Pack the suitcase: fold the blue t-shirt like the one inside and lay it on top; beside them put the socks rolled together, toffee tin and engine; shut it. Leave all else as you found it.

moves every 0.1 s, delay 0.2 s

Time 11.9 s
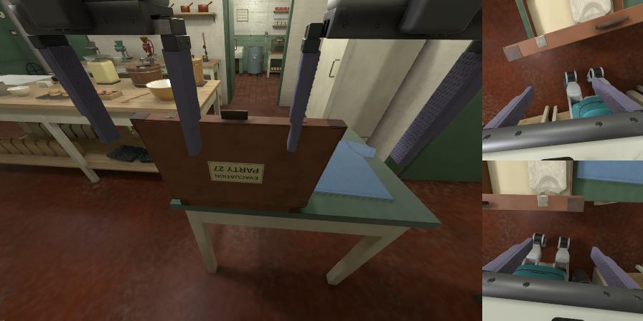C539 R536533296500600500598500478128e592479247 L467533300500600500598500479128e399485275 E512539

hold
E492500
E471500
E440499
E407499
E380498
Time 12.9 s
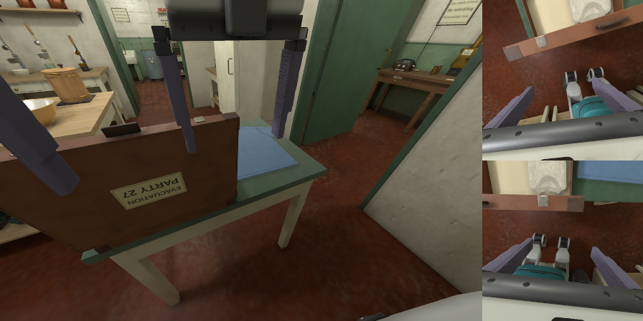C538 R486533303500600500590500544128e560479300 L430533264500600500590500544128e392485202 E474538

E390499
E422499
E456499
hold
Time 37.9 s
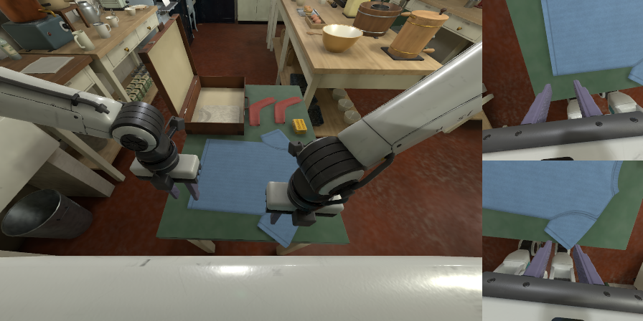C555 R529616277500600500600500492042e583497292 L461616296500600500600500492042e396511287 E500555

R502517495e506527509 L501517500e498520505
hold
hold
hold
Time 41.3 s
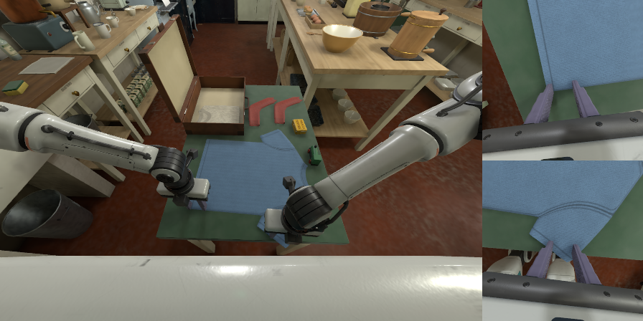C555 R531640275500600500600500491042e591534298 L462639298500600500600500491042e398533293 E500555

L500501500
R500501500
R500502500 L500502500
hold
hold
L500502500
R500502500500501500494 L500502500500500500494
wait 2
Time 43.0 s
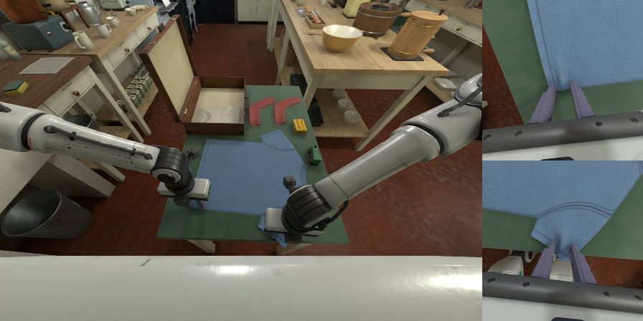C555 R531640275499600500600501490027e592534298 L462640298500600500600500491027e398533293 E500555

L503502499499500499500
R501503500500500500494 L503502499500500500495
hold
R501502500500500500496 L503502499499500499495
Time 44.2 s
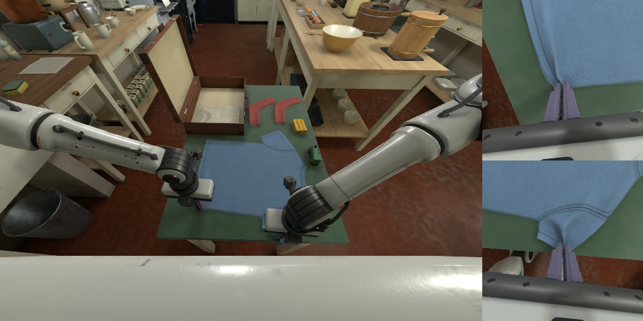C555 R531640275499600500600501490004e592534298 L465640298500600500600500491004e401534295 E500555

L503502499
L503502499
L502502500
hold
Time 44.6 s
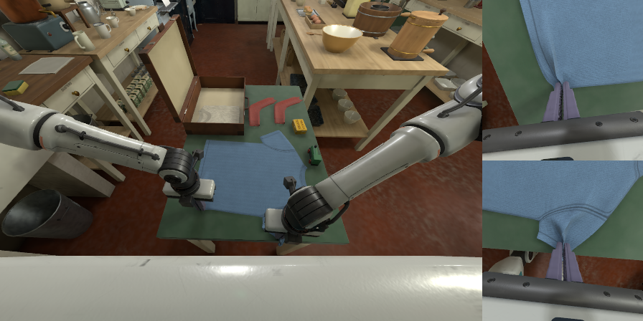C555 R531640275499600500600501490004e592534298 L466640298500600500600500491004e401534295 E500555

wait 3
R501496500498499499500e505502498 L501499500499500499500
R501490501497499499500e509501496 L501495501497500499500
R501486502497500499500e509497496 L500492502496500500500
R501484504497500500500 L499491502496500501500
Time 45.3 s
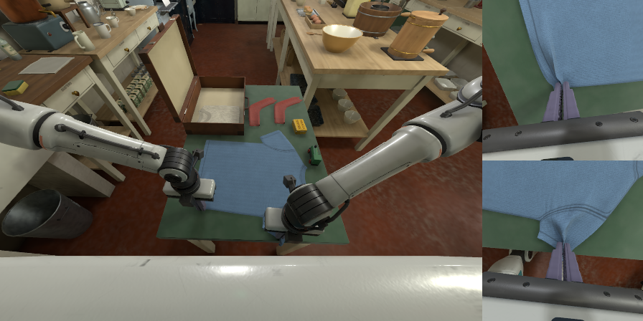C555 R531637275500600498600500491004e594534297 L466638298501600498600499491004e401533294 E500555

R500483505497500500500 L500491503496500500500
R500483507497500500500 L500491504496500500500
R500482509496500500500 L499490504495500501500
R501482511496500500500 L500489505495500501500
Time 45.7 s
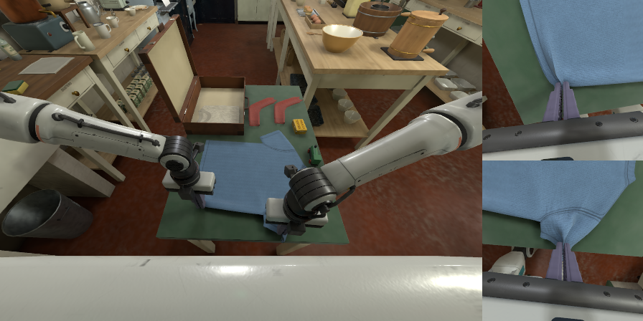C555 R531630278500600494600499491004e597529295 L466635299500600492600499491004e401531294 E500555

R502481514496500500500 L501489507495500500500
R501481517495500500500 L500490508494500500500
R501482520495500501500 L500490510493500501500
R502483523495500501500 L500490511493500501500
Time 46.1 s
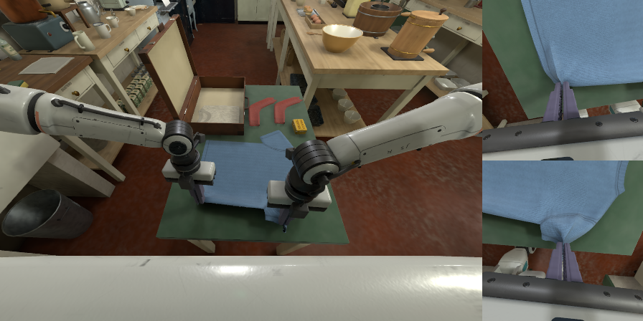C555 R532622284500599487600499491004e600524293 L466630302499599483600499491004e401530295 E500555

R503484527495500500500 L500491512493500501500
R503487530494500500500 L500493514493500501500
R502491532494500500500e495498503 L500495515493500501500
R503495532494500500500 L501497515492500501500
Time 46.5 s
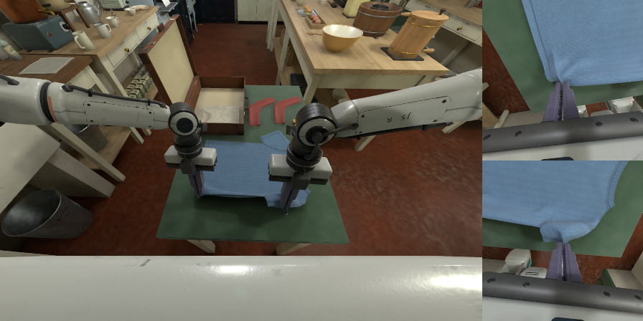C555 R533614296499598478600499491004e602522292 L466626307498596472600499491004e405530297 E500555

R503499533495500500500 L501499515492500501500
R502502533495500501500 L501500515493500501500
R503506531495500501500 L501502514493500501500
R503510529495500500500 L501504513493500501500
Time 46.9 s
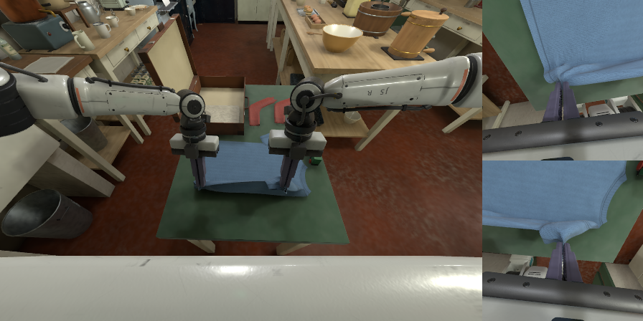C555 R534613310498595470600500491004e597524295 L466624314497592461600500491004e412534300 E500555

R502513527495500500500 L501506512493500501500
R502514524496500500500 L501506511494500500500
R502515520496500500500 L501507509494500500500
R502516516496500500500 L501507507494500501500
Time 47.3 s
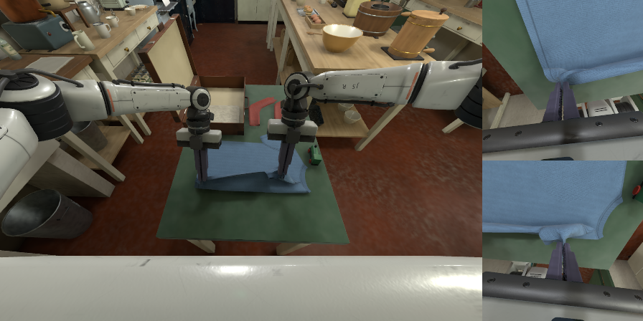C555 R535619323497592461600499491004e589531299 L467627320496586450600499491004e421539302 E500555

R501517513497500500500 L501507506495500501500
R501517511497500500500 L500507505495500501500
R501516509497500500500 L500507503496500501500
R501515507497500500500 L500507502496501501500
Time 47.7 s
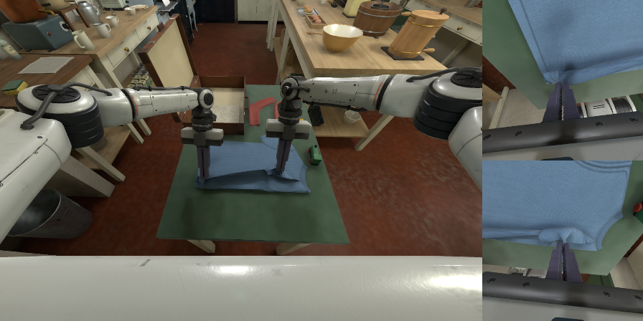C555 R535625328497590456600499491004e580539302 L467630322495582443600499491004e430545303 E500555

R501514505498500500500 L500507502496501501500
R500513503498500500500 L500506502497500500500
R500512502498500500500 L500506501497500500500
R500511501498500500500 L500505500497500501500
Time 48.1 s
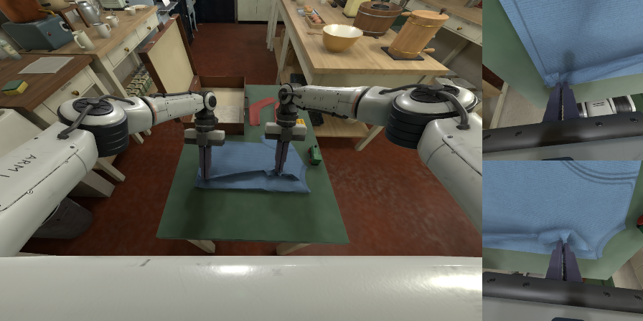C555 R536631330496587451600499491004e574545302 L467632323495579438600499491004e438551303 E500555

R501507500
hold
L499500500500500500500
hold
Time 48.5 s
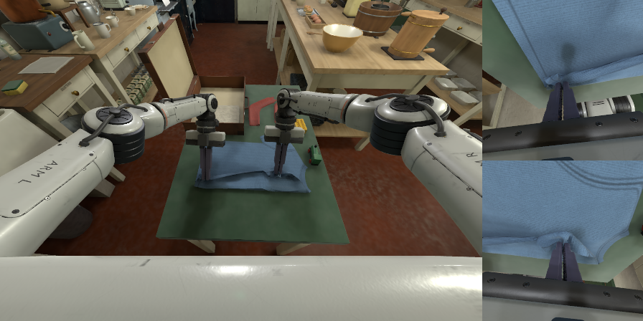C555 R536635330496586450600500491004e571548302 L467634323494577436600500490004e443553302 E500555

hold
R500499498
R499498496
R500498495 L500500499
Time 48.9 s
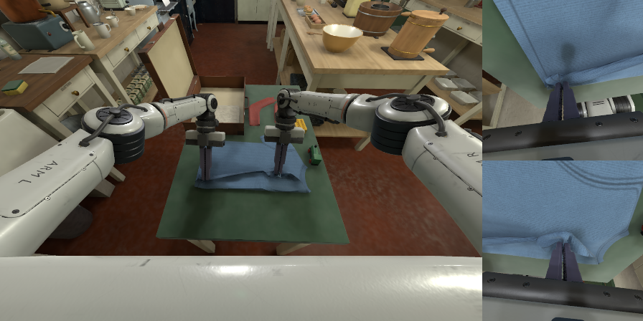C555 R536634329496586450600499491004e572548302 L467634323494577436600500491004e443554302 E500555

R500498495
R499497495 L500500499
R499498495 L500500498
R500499495
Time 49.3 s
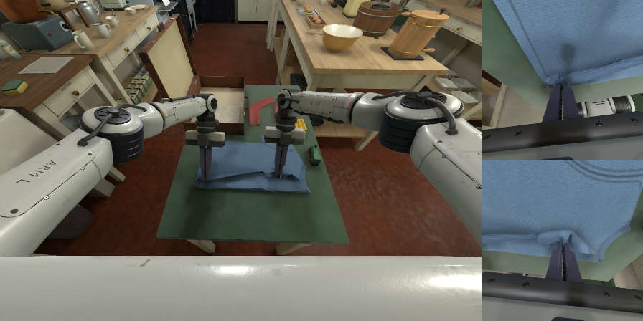C555 R536633328496587450600499491004e574546302 L467634322494577436600500491004e442553302 E500555

R500500495500500500506 L499500499500500500506
R500500497
R500500499499500500516 L497500500500500500516
Re497497500 L496500501
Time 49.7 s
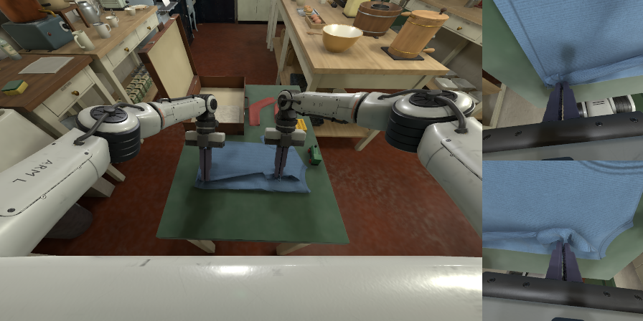C555 R535633326496587450600499491004e577545302 L467634322494577436600500491004e441553302 E500555

R500500500500500500526 L496500501500500500524
L497500500
R500500500500500500510 L497501500500500500510
L496500500
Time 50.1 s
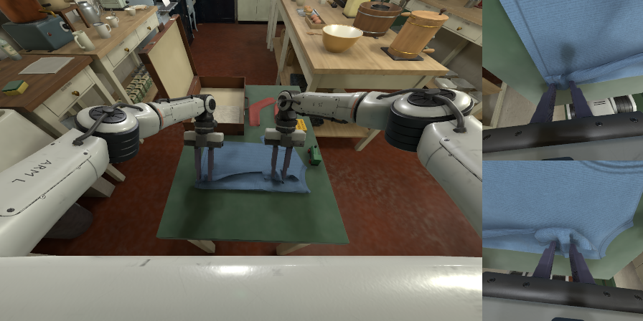C555 R536634326496586450600499491039e576545302 L465634322494577436600500491039e440553302 E500555

L497500500
hold
L500500500
hold
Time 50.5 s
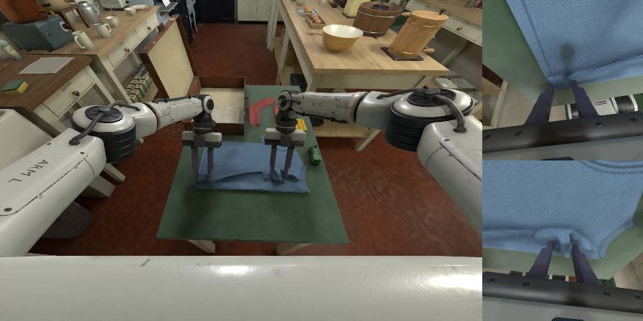C555 R536633326496586450600499491040e576545302 L464634322494577436600500491040e439553302 E500555

hold
L499503498502500500500
L499505496504500500500
L500503502505500499500e486490502
L501501510506499499500
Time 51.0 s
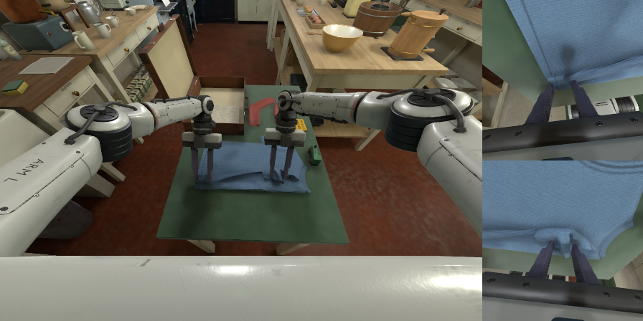C555 R536633326496586450600499491040e576545302 L464635321494579439600500490040e435552303 E500555

R500500500 L501501513507500499500
L501501514507500499500
L501501514507500499500
L502500515508500500500
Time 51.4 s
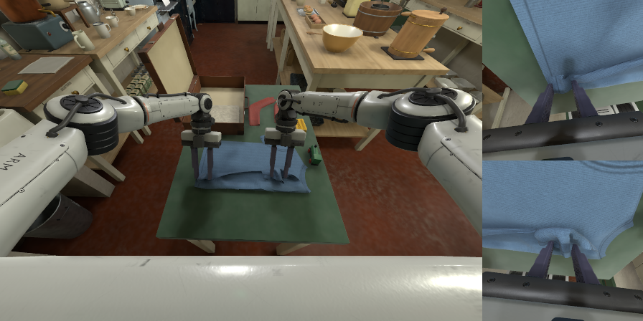C555 R535633326496586450600499491040e576545302 L464635326495584447600499491040e433548303 E500555

L502500516508500500500
L501501516508500499500
L501500515509500499500
L501498515509500499500
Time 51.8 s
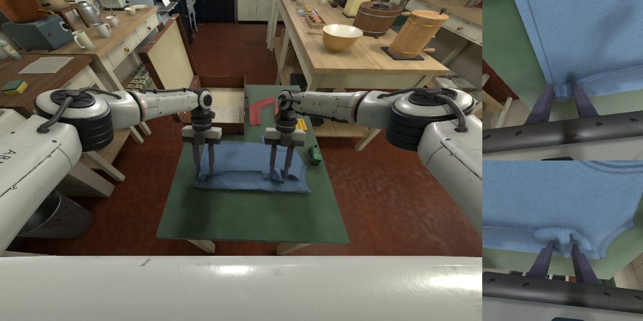C555 R535633326496586450600499491040e576545302 L465636333496590457600500491040e431546303 E500555

L501495514508500499500
L501492513508500499500
L501491513509499499500e489485500
L501491512509500499500e492484501
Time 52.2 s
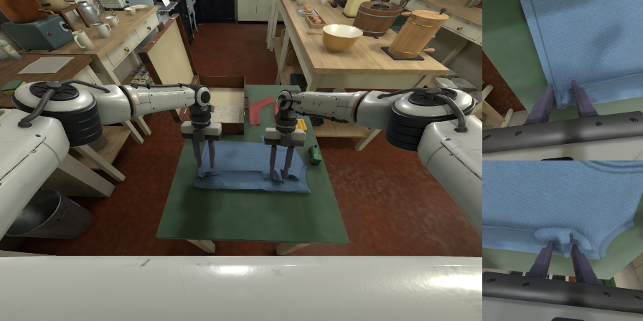C555 R535633326496586450600499491040e576545302 L466633340498596471600500491040e427541303 E500555

L501490511507500499500e492487499
R500500500 L501490509506500499500
L500490507505500500500
L500489507505500500500
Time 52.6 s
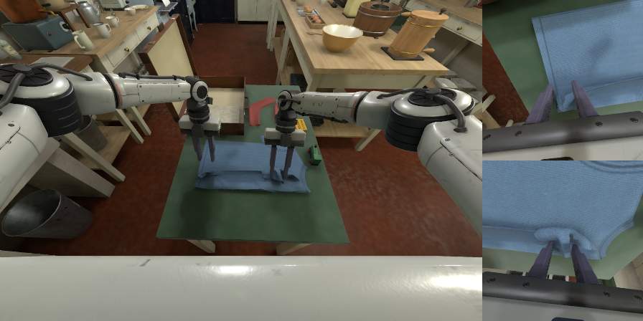C555 R535633326496586450600499491040e576545302 L466629344499598480600499491040e423535303 E500555

L501490506505500499500
L501490506504500499500
L500490506504500500500
L501491505504500500500
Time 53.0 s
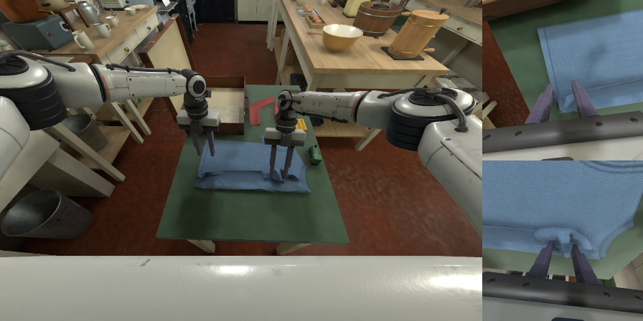C555 R535633326496586450600499491040e576545302 L466625347499599488600499491040e420532302 E500555

L501495503
hold
L500500500
hold
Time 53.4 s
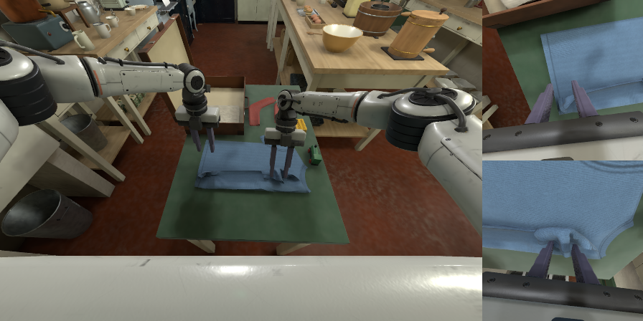C555 R535633326496586450600499491040e576545302 L466622348499600491600500491040e419530302 E500555

R500499500501500500500 L499500499500500500496
R500496500504500500500 L498501494502500500500
R500493499508500499500 L497502488504500500492
R500491498510500499500 L497501484505500500500
R500491499510500500500 L497501483505500499495
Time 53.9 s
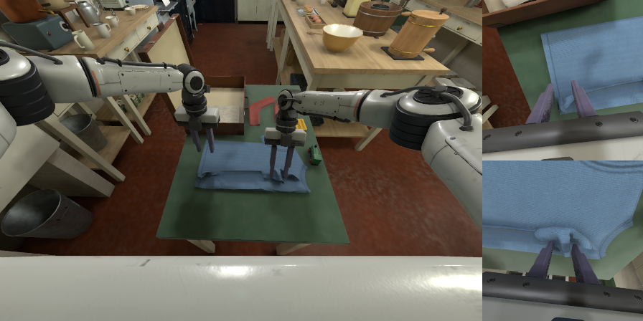C555 R535631325497589455600499491040e580541301 L466623346499600494600500491032e416529301 E500555

R500491500511500500500 L497502483504500499500
R500490499511501499500 L497502483504500500495e486491493
R499493495511501499500 L497502482505500500500e487490493
R498497492512500499496 L497502481506500499495e486491492
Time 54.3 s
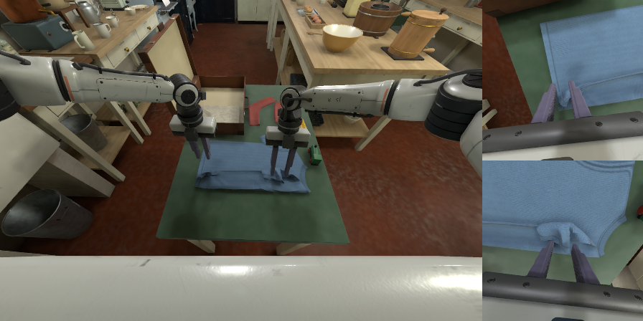C555 R535628325498595469600500491040e589533299 L465623339500600501600500491022e408525298 E500555

R498499490512500499500 L496502480506500499500
R497500488512500499493 L496502480505500500494
R496500487513500499500e508487495 L496502480505500500500
R497501487513500499500e503487497 L496502480506500499500
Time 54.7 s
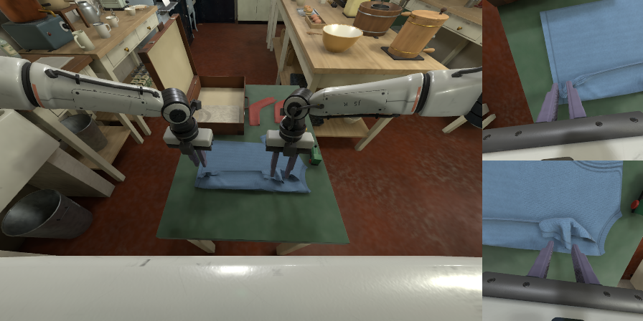C555 R534626321499599490600500490033e595528296 L463624330501599511600500491011e402522294 E500555

R497500488512500499500 L496504482506500499500
R497501489512500499497 L497507485506500500500e490508495
R497504491511500499500 L498509487506500500500
R498506492511500499500 L498510489506500499503
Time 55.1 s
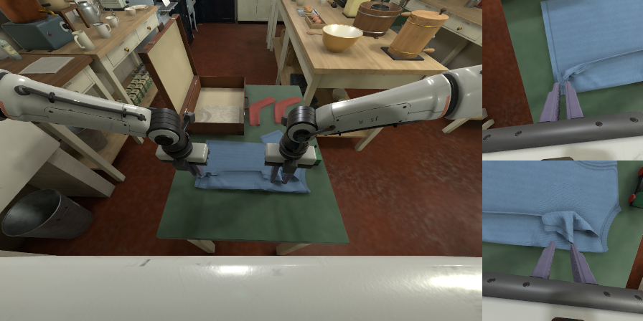C555 R533627315501600509600500491030e596523295 L461626322502598520600500491011e397523291 E500555

R498508494511500499500 L497511492506500499500
R499510497510500499500 L499512495506500500500e494516498
R499514503510500499500 L500514499506500500496e495523498
R500516507509500499500 L500514503504500499500e497520499
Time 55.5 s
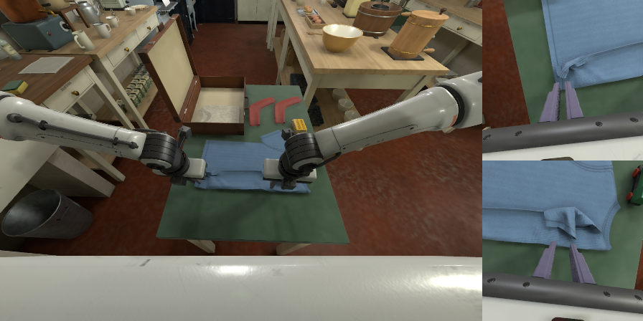C555 R532630313502597526600500491030e594525297 L460631318503596530600500491014e394528290 E500555

R500510511 L500509506500500500500
R501504513500500500500e504505499 L500504508497500500500
R502501512497500500500e508504497 L501502509496500500500
R502500513497500500500e507504497 L501501509495500501500
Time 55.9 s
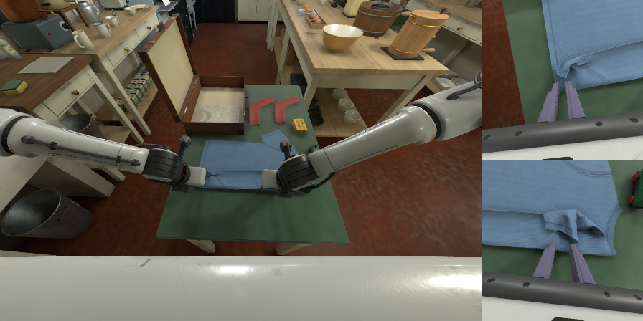C555 R532634317503594533600500491030e593530297 L460635320503595532600500491010e394533290 E500555

R501500514497500501500e504501498 L500500509495500501500
R501500513497500501500 L500500509495500500500
R501500513497500500500 L500501509495500500500
R501500514497500500500 L500502509495500501500
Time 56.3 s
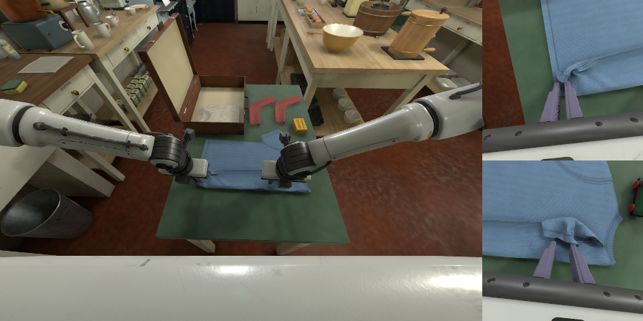C555 R533635322503596529600500491030e595530297 L461635324502597525600500491010e397531292 E500555

R501500515497500500500 L500501509495500501500
R501500515497500501500 L501501510494500500500
R501500515497500501500 L500501510495500500500
R502500516497500500500 L500502510496500501500
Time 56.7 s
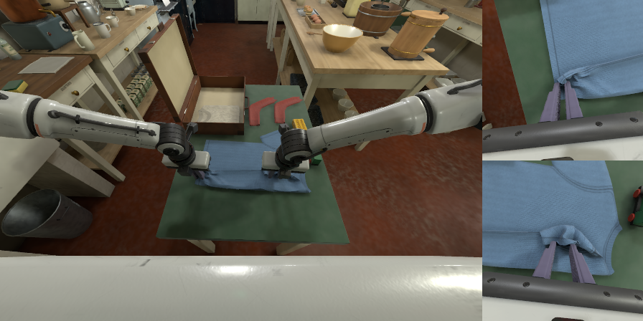C555 R533635329502597523600500491030e594530297 L461636328502599515600500491010e400531294 E500555

R501501516497500500500 L500501511496500501500
R501501516496500500500 L501501512496500500500e509501505
R502501516496500501500 L501501512496500500500e510501505
R502501517496500501500 L500501512496500500500e509502504
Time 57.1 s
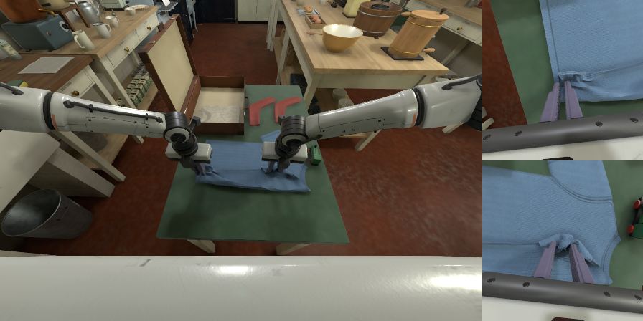C555 R534635335502598519600500490030e592531298 L461636333501600509600500491010e403532296 E500555

R502501516496500500500 L500501511496500500500
R502500516496500500500 L500501512496500501500
R502501516496500501500 L501500511497500501500
R502502516495500501500 L501497510498500500500
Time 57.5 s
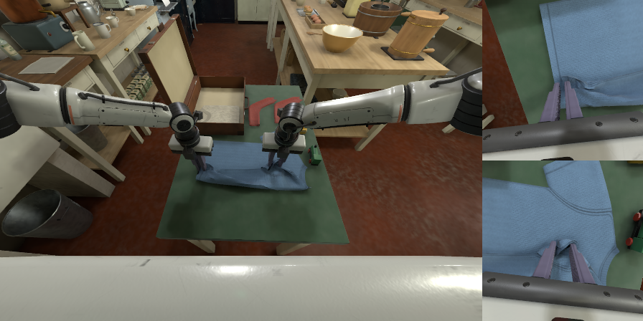C555 R535635343501599512600500491030e589533299 L461637338501600503600500491010e408534298 E500555

R502501516495500500500 L501494508
R501500516496500500500 L501492507
R502501515496500500500 L502490507
R502500514497500500500 L503490507
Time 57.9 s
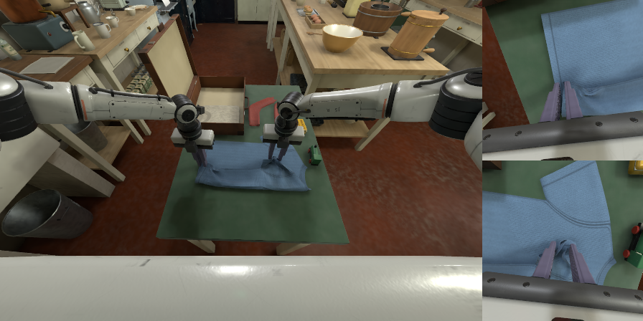C555 R535636350500600505600500491030e584537301 L462635342500600500600500491010e410534299 E500555

R502496512 L502491507
R501490510502500500500 L502491506
R502487507503500500500 L502491506
R502486506503500500500 L502492506
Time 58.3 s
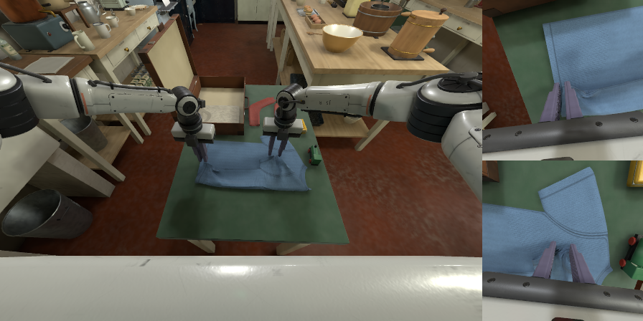C555 R536635355500600501600500491030e581538302 L462631345500600500600500491010e411533299 E500555

R502487506503500499500 L502492506
R502487506503500499500 L502492506
R501488505503500500500 L502492505
R501489504502500500500 L501493505
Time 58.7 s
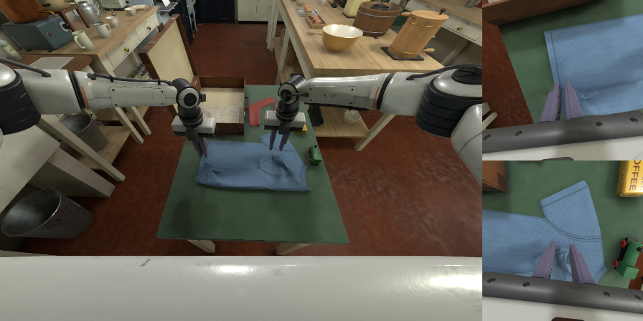C555 R537628359501600506600500491030e583534301 L464627348500600500600500491010e412532300 E500555

R501493503 L501496503
R500497501501500500500
R500500500 L500500500
hold
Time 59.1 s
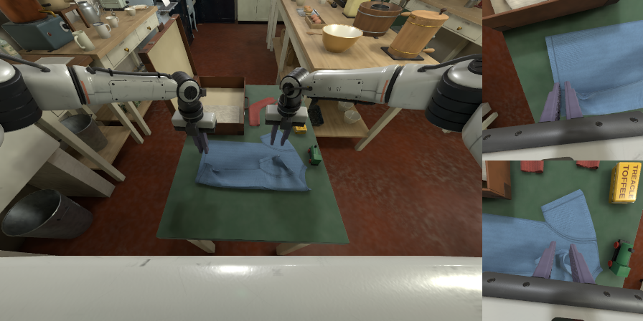C555 R537625360501600508600500491030e584532301 L464625349500600500600500491010e413531300 E500555

hold
hold
R500501491499500500516 L504501495500500500518
R499501482498500500532 L508503490500500500537e503495501
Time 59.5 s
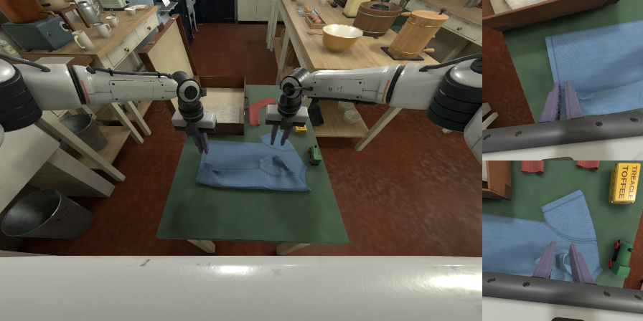C555 R537625360501600509600500491030e584532301 L464625349500600500600500491010e413531300 E500555

R499500478498500500500e509494497 L510504488e505496502
R500500477498500500540e509492496 L510503487499500500540e503500502
R499501476498500500540 L510504486499499500527
R499502474497500500540 L511504485500500500532
